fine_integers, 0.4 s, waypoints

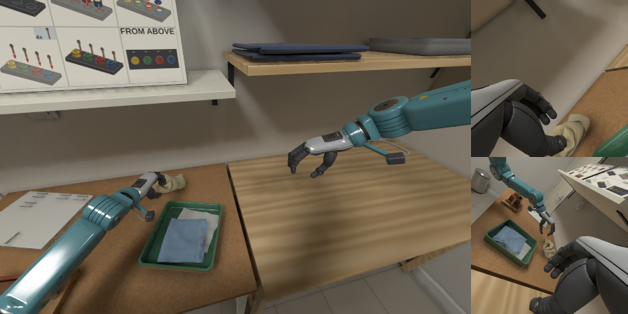R 447 -283 278, 8 19 -98, 37 91 20, 45, tips 15 17 124, 21 76 125, 4 76 125. L 615 181 124, 45 -13 -88, -85 25 -47, 29, tips 15 -25 124, 21 -69 125, 4 -69 126. Base. Head -12 38. Camera 162 -18 592, 77 -16 -62, -21 -98 0
44702,-28262,27757,6010,30264,3076,4460,1498,1687,12445,2118,7650,12507,363,7646,12548,61489,18083,12380,-16779,22353,-5553,2950,1514,-2467,12402,2110,-6888,12539,413,-6945,12550,0,0,0,-2092,6642

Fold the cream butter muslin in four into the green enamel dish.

44706,-28260,27755,6009,30265,3076,4473,1515,1696,12447,2123,7655,12504,365,7652,12544,66965,24598,8758,-18977,19632,-5228,2985,1526,-2437,12407,2108,-6909,12543,336,-6895,12507,0,21,0,-2118,6643
